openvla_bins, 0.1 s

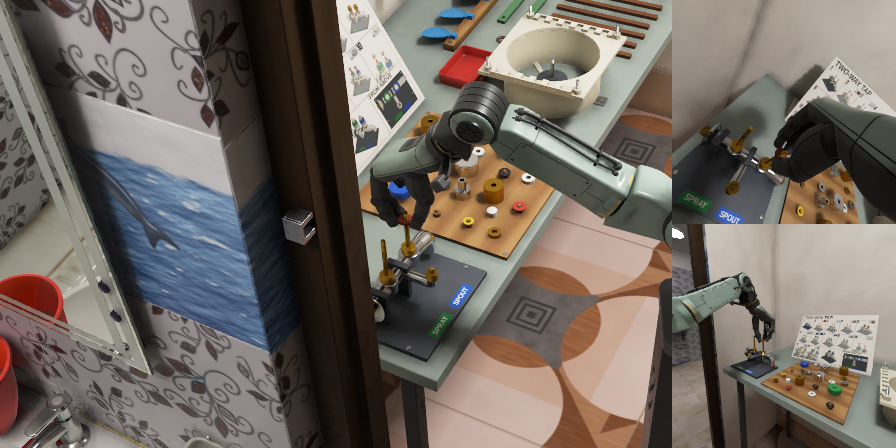R 108 -12 1755, 11 72 68, -84 -30 45, 16, tips 19 37 149, 31 72 150, 8 72 150, -13 50 74. Camera 1347, -10 -72 -68

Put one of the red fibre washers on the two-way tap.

130 135 134 128 128 128 19 128 128 128 128 128 128 128 128 128 128 128 128
